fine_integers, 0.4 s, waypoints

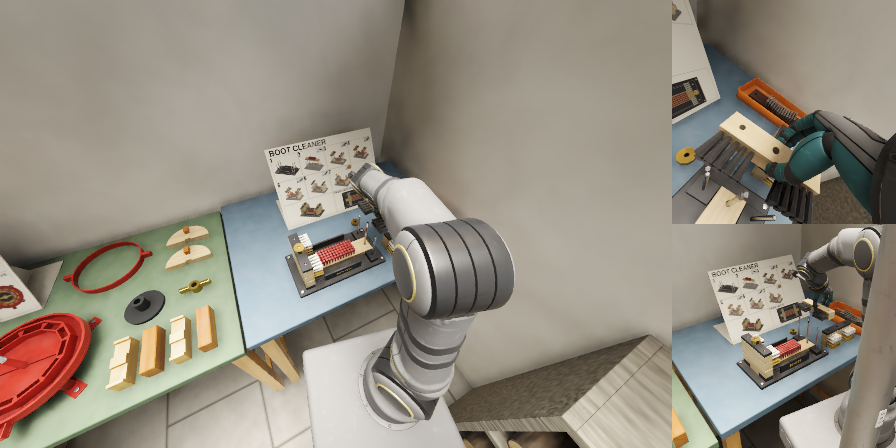R 466 -118 173, 21 5 -98, 17 -99 -2, 24, tips 12 20 104, 20 56 105, 5 57 105. Base. Camera 17 140 658, 66 -16 -74, -23 -97 0
46626,-11815,17285,-30788,-2598,-3261,2415,1216,1989,10427,1977,5633,10534,489,5695,10525,0,0,0

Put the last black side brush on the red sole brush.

45756,-7687,16950,-30778,-2579,-3139,927,1420,4588,9530,1815,4264,10117,430,4439,10069,21,13,1
